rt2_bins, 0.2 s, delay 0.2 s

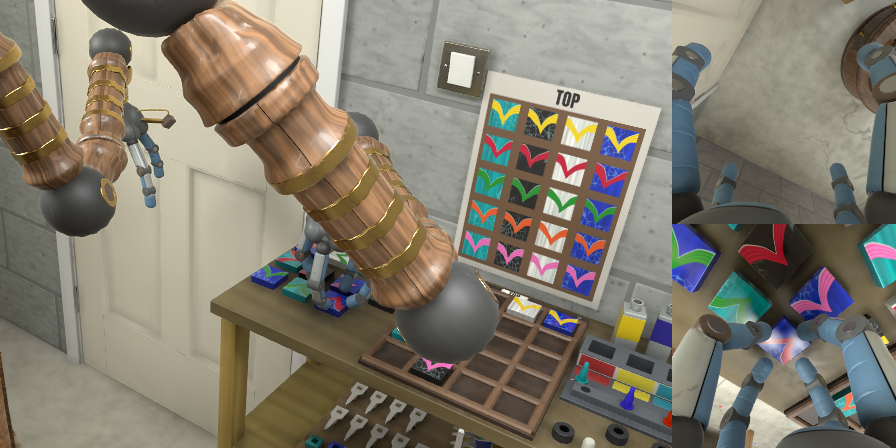R 553 -133 833, 0 0 -100, 13 -99 0, 47, tips 0 -33 179, 34 0 179, 0 34 179, -33 0 179. L 519 435 854, 0 0 -100, 0 -100 0, 195, tips 0 110 179, 110 0 179, 0 -110 179, -110 0 179. Base. Camera -280 -710 1461, 73 52 -44, 61 -78 10

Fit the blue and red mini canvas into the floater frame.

0 128 128 127 128 128 128 209 128 128 127 129 128 127 128 128 127 128 128 127 128 128 128 128 128 128 0 128 128 128 128 128 128 128 128 128 128 128 128 128 128 128
